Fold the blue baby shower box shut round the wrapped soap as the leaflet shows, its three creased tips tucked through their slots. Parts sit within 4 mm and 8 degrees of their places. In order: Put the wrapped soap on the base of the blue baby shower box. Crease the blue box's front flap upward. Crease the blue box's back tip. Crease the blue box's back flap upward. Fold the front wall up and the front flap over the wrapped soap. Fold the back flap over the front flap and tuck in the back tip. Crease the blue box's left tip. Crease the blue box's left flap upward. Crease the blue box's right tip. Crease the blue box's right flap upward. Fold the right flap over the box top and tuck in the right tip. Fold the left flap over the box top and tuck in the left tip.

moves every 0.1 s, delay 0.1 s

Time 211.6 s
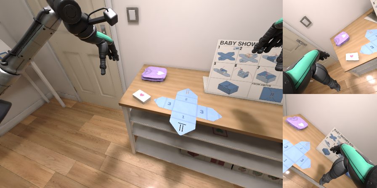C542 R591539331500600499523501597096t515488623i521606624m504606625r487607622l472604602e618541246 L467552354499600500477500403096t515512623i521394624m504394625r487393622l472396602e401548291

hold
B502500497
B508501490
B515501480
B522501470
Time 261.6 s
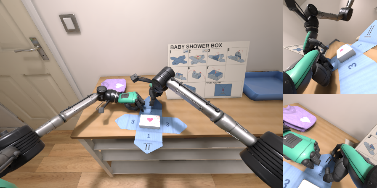C542 R508605354486599493506508599027t517517607i516575607m506543575r490540566l479539559e572571272 L496617348559581495419559507000t521456581i517452625m506456575r490460566l477461560e410577284

R499496490i500499501
R500499496i500500501
Ri500501501
Ri499501501
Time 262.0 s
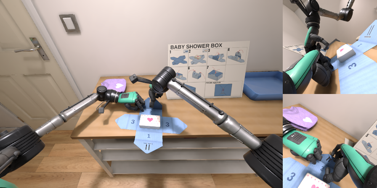C542 R508603350486599492506509599027t516517607i516575607m506543575r490540566l479539559e574572271 L496617348559581495419559507000t521456581i517452625m506456575r490460566l477461560e411577284

Ri499502500
hold
hold
Ri500501500
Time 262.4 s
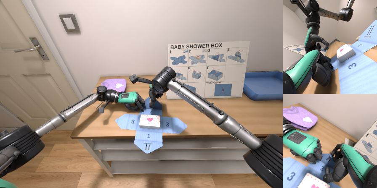C542 R508603350486599492506509599028t516517607i516577608m506543575r490540566l479539559e574572271 L496617348559581495419559507000t521456581i517452625m506456575r490460566l477461560e410577284

R500499501
R501498504 Li500501499
R502495506
R504488505501500500500 Li500501500
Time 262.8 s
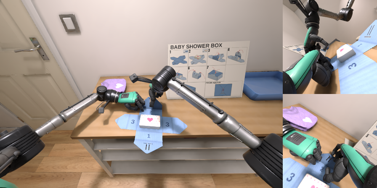C542 R508603351486599492506509599028t516517607i516578608m506543575r490540566l479539559e573571271 L496617348559581495419559507000t521456581i517452624m506456575r490460566l477461560e410577284

R505483500502501499500 Li499497501
R507483485505501497500 Li500499500
R508487469508501495500e525504488 Li500501499
R510492456510500494500 Li500498500
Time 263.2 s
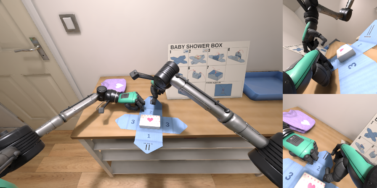C542 R511596346490600499507501600028t516517607i516578608m506543575r490540566l479539559e579571269 L496617348559581495419559507000t521456581i517450625m506456575r490460566l477461560e411577284

R511496450511500494500 Li501504499
R511498448511501494500 Li501505499
R510499451510501494500 Li501506498
R508499462508501495500 Li501506497
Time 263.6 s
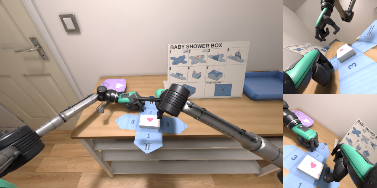C542 R516594326498599517508484598028t516517607i516578608m506543575r490540566l479539559e590575260 L496617348559581495419559507000t521456581i517452624m506456575r490460566l477461560e411577284

R505500475505500496500 Li500505498
R502500488 Li500503499
Li501507497
Li501506497
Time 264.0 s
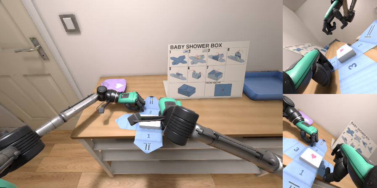C542 R518594319502598521507479597028t516517607i516578608m506543575r490540566l479539559e593576257 L496616348559581495420559507000t521456581i517453624m506456575r490460566l477461560e411577284

Li502509496
Li501506498
Rt514507503i500506502m500500505r500500502 Li501507497
Rt538525501i501527508m498511531r499500517l500498505 Li501509496
Rt549545490i505550500m497554550r496526548l496506528 Li502510496
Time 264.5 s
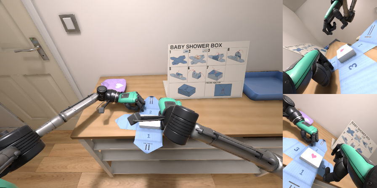C542 R518594319502598521507479598027t526521609i516582610m506543579r490540568l479539560e593576257 L496616348559581495420559507000t521456581i517454624m506456575r490460566l477461560e411577284

R500500500t537559475i507553487m498597527r492578545l488540543
Rt506560468i508532485m500594491r494597513l476573524 Li502511495
Rt491542473i506513489r496573482l485574495 Li500511495
Rt489520485i504505495m501511492r500521489l495534489 Li501509495
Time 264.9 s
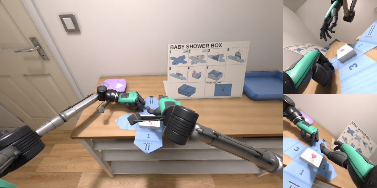C542 R518594319502598521507479598040t574582586i523638602m504635617r483613619l463578605e593576257 L496616348559581495420559507000t521456581i519456623m506456575r490460566l477461560e411577284

Rt492504500i499493507m500492507r500502498l500510492
Rt493487511i491462526m499452521r501479512l501494504 Li501506497
Rt486472515i490429529m500411499r504431509l507461512 Li501504497
Rt476460508i495421514m502414465r507409474l516428492 Li501505497
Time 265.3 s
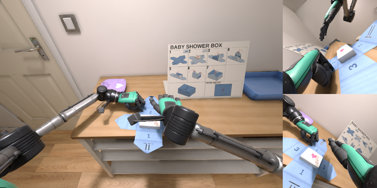C542 R518594319502598521507479598017t559598579i522629611m504631619r483631609l459615592e593576257 L496616348559581495420559507000t521457581i518457623m506456575r490460566l477461560e410577284

Rt469458496i500449501m503450453r506434450l516436466
Rt476470492i501478497r503476456l519472458 Li501505498
Rt487484496l506495478
Rt495495498i500497499m500499494r500500494l501499493 Li501506497
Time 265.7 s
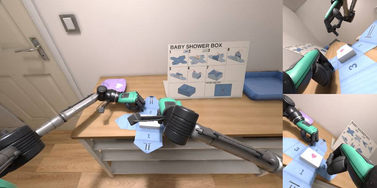C542 R518594319502598521507479598000t527550583i517554626m506544580r490540572l478539568e593576257 L496616348559581495420559507000t521456581i518456623m506456575r490460566l477461560e410577284

R500501499t498498499i501495499l500500497 Li501508496
R499504492502500500500e504500497
R499509483504500500500e507503491
R498514471507500499500e508508485 Li502508496
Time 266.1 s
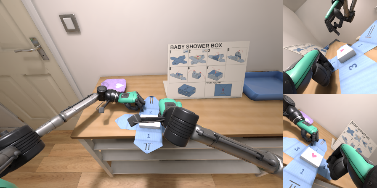C542 R518594318502598522507478597000t521545581i517549625m506543574r490540566l478539560e594576257 L496616348559581495420559507000t521456581i518456623m506456575r490460566l477461560e410577284

R498518463508500499500e509511480 Li502509496
R497521460508500499500e508512478
R497521461508500499500e505512479
R496520466505500500500e502512483
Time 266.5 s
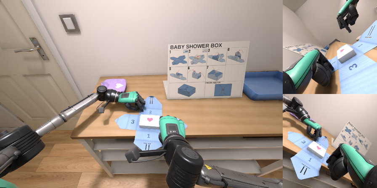C542 R517603302503594534507466594000t521544581i518548624m506543574r490540566l478539560e598582247 L496616348559581495420559507000t521456581i518457623m506456575r490460566l477461560e411577284

R494520472502500500500e498511488
R492520482e494510493
R491519492e492508497
R493515505501500500500e494504501
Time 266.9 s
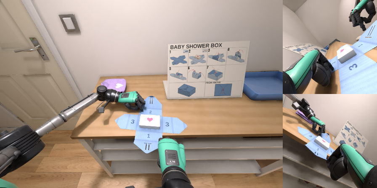C542 R514611291503593538507462592000t521544581i518548624m506543574r490540566l478539560e596586243 L496616348559581495420559507000t521456581i518457623m506456575r490460566l477461560e410577284

R496508515503500500500
R499498519506500499500
R502490519508500499500
R503486518511500499500i499503501
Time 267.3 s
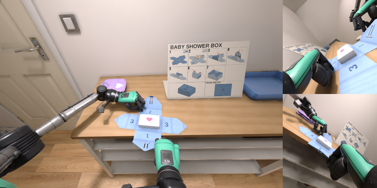C542 R513612297503590544507456590000t521544581i518545623m506543574r490540566l478539560e595585245 L496616348559581495420559507000t521456581i518458622m506456575r490460566l477461560e410577284

R503484519512500499500i499503501
R504484519512500499500i499503501
R504486521512500499500e503492507
R505490523509500499500e503491508 Li501506497
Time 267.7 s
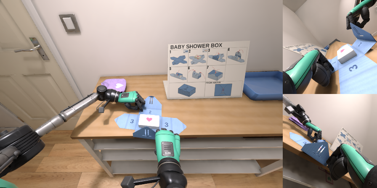C542 R514606304504583556506444582000t521544581i517547624m506543574r490540566l478539560e596584246 L496616348559581495420559507000t521456581i518458622m506456575r490460566l477461560e410577284

R504493525506500500500i500501500e502493507
R504497527e500495506
R503502526501500500500e499496506
R502505523e498497505
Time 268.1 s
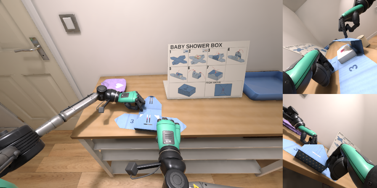C542 R516603316505577564506436576000t521544581i517548624m506543574r490540566l478539560e597580250 L496616348559581495420559507000t521456581i518458622m506456575r490460566l477461560e410577284

R501506517i499504501e498498503 L499504499
R501504507 L499501499i501505497
R500502498i500499500 L497496500
R499501494i500497499 L489491505
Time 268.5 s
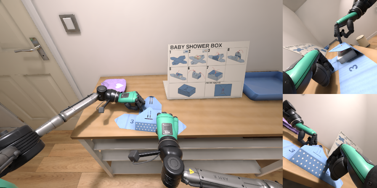C542 R517605322505577564506436576000t521544581i517551625m506543574r490540566l478539560e597580250 L496616348559581495419559507000t521456581i519460621m506456575r490460566l477461560e410576284

R499500494i500496499 L482487512i500499501e496490505
Ri500497499 L484489524i498492504e508490514
Ri500501500 L491493535i498491504e523492522
Ri500498499 L500496540i499493503e536492527
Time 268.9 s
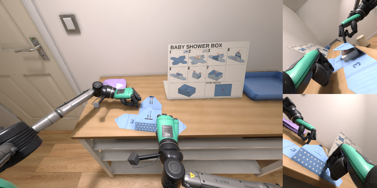C542 R517605320505576564506436576000t521544581i517549625m506543574r490540566l478539560e597581250 L490612353558581495419559507000t521456581i519459621m506456575r490460566l477461560e411574287

Ri500500499 L507498538500500500500e543488528
L518501527
R500500499i501495498 L527504515
Ri501493498 L531507507
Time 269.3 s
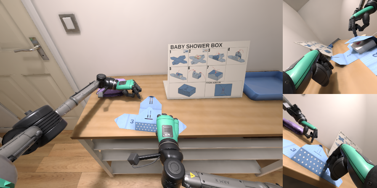C542 R516605320505577564506436576000t521544581i517549624m506543574r490540566l478539560e597581249 L494611369559581495420559506000t521456581i518452625m506456575r490460566l477461560e431569299

Ri501492498 L530508503
Ri501494498 L523507500
Ri501494497 L515504498
Ri501497498 L507502498
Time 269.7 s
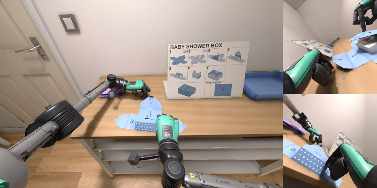C542 R516605320505577564506436576000t521544580i518541622m506543574r490540566l478539560e597581249 L505614370559581495419559507000t521456581i518452625m506456575r490460566l477461560e439569300

hold
Ri499503502
Ri499504502
hold
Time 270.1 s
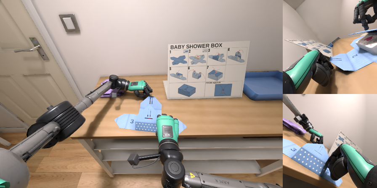C542 R516605320505577564506436576000t521544580i519540621m506543574r490540566l478539560e597581249 L506615370559581495419559507000t521456581i518452625m506456575r490460566l477461560e439569300

hold
R498497500i500501500 L500499500
R496493501i500502501
R496490503
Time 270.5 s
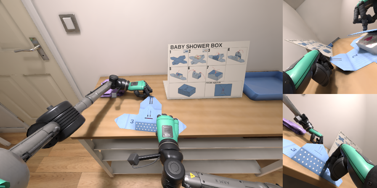C542 R516604320505577564506436576000t521543580i518544623m506543574r490540566l478539560e596581250 L506614370559581495419559506000t521456581i518452625m506456575r490460566l477461560e439569300

R496489505
R497490508i499502501
R498492510i499502501
R500498511
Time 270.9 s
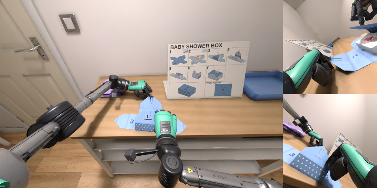C542 R514600323505577564506436576000t521544580i517546624m506543574r490540566l478539560e595580252 L506614370559581495419559506000t521456581i518452625m506456575r490460566l477461560e439569300

R501503510e500497504
R501506507
R501508504
R500509501
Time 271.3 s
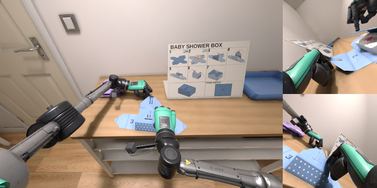C542 R515601326505577564506436576000t521544580i517548624m506543574r490540566l478539560e594579253 L506614370559581495419559507000t521456581i518452625m506456575r490460566l477461560e438569300

R500509498i500499500
R499508496
R499507495i500499500
R499504495
